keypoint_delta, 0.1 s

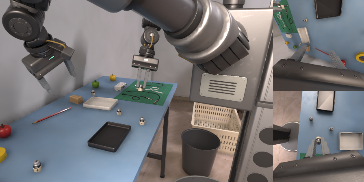R 21 250 748, -18 91 -38, -98 -18 4, 18. L -233 171 545, 8 86 50, -59 45 -67, 78. Base. Camera 370, 0 35 94, 100 0 0

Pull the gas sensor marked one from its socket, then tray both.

R484496514466476464501479464 L508509504512485548512468518
